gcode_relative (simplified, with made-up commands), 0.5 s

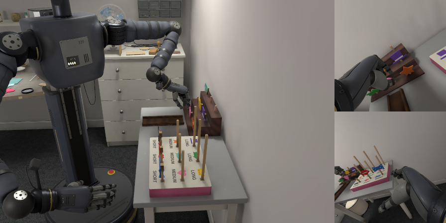R 545 -212 126, -39 80 -46, 88 47 8, 96, tips 15 -12 123, 21 106 124, 4 106 125, -13 107 122, -28 104 102. L 360 403 127, 15 17 -97, -65 -73 -23, 5, tips 15 -32 124, 15 -61 126, 6 -43 74, -10 -40 66, -22 -39 60. Base. Camera 1164 -497 719, -64 62 -46, 70 71 -1

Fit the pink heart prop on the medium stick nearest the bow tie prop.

T2 G91 G1 X-24.7 Y71.0 Z-24.3 A-1.2 B1.0 C-0.3 S4.9
